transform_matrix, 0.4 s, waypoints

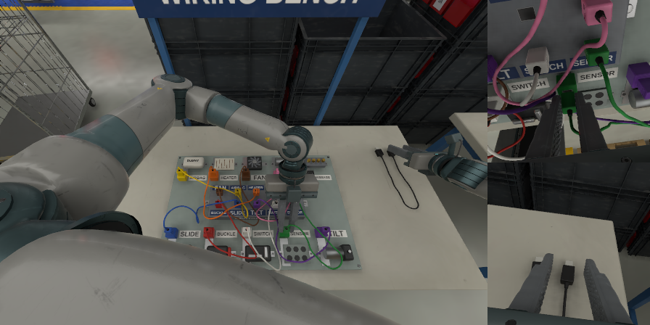R 735 -395 38, 75 24 -61, 30 -95 0, 45. L 305 -47 57, -48 -17 -86, 32 -95 1, 19. Base. Head 19 57. Camera 121 20 644, 51 17 -84, 32 -95 0
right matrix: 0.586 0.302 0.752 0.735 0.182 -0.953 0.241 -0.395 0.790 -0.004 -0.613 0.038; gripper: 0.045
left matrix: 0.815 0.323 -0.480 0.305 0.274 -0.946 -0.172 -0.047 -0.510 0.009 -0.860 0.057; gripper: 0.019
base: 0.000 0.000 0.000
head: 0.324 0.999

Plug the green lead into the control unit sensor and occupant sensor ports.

right matrix: 0.586 0.302 0.752 0.736 0.182 -0.953 0.241 -0.395 0.790 -0.004 -0.613 0.038
left matrix: 0.818 0.323 -0.476 0.305 0.274 -0.946 -0.172 -0.046 -0.506 0.010 -0.863 0.042; gripper: 0.000
